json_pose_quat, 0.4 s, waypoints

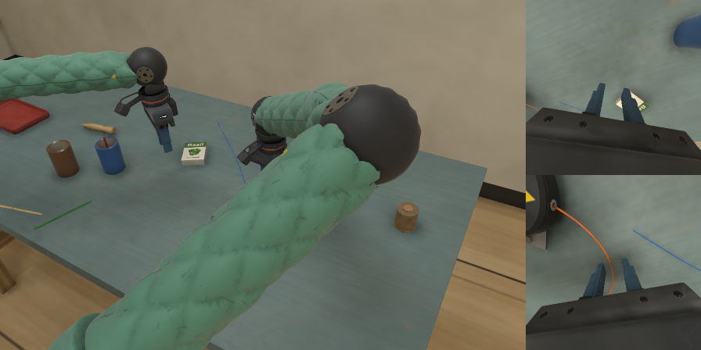R 783 -382 25, 0 1 -100, 37 93 1, 30. L 780 -103 128, 0 0 -100, 76 65 -1, 30. Camera -53 -599 742, 76 22 -62, 24 -97 -5
{"right": {"position": [0.783, -0.382, 0.025], "rotation": [0.002, -0.187, -0.982, -0.003], "gripper": 0.030}, "left": {"position": [0.780, -0.103, 0.128], "rotation": [0.001, -0.419, -0.908, 0.003], "gripper": 0.030}}

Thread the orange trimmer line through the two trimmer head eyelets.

{"right": {"position": [0.783, -0.381, 0.024], "rotation": [0.002, -0.187, -0.982, 0.001], "gripper": 0.000}, "left": {"position": [0.780, -0.103, 0.129]}}
